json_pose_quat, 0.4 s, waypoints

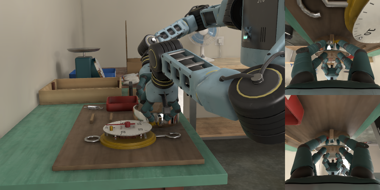R 366 -208 60, 0 62 -78, -100 0 0, 28, tips 19 -22 131, 19 22 131, -19 26 131, -19 -25 131. L 367 -60 60, 1 -62 -79, 100 1 0, 28, tips 19 22 131, 19 -23 131, -19 -22 131, -19 22 131. Base. Camera 472 781 290, -7 -98 -21, -100 7 -2
{"right": {"position": [0.366, -0.208, 0.060], "rotation": [0.234, -0.668, 0.667, 0.232], "gripper": 0.028, "thumb": [0.019, -0.022, 0.131], "index": [0.019, 0.022, 0.131], "middle": [-0.019, 0.026, 0.131], "ring": [-0.019, -0.025, 0.131]}, "left": {"position": [0.367, -0.060, 0.060], "rotation": [0.233, 0.666, 0.670, -0.229], "gripper": 0.028, "thumb": [0.019, 0.022, 0.131], "index": [0.019, -0.023, 0.131], "middle": [-0.019, -0.022, 0.131], "ring": [-0.019, 0.022, 0.131]}, "base": [0.000, 0.000, 0.000]}

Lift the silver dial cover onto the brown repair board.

{"right": {"position": [0.367, -0.208, 0.068], "rotation": [0.233, -0.668, 0.668, 0.230], "gripper": 0.029, "index": [0.019, 0.023, 0.131], "middle": [-0.019, 0.019, 0.131], "ring": [-0.019, -0.021, 0.131]}, "left": {"position": [0.367, -0.059, 0.067], "thumb": [0.019, 0.023, 0.131], "index": [0.019, -0.022, 0.131], "middle": [-0.019, -0.021, 0.131]}}
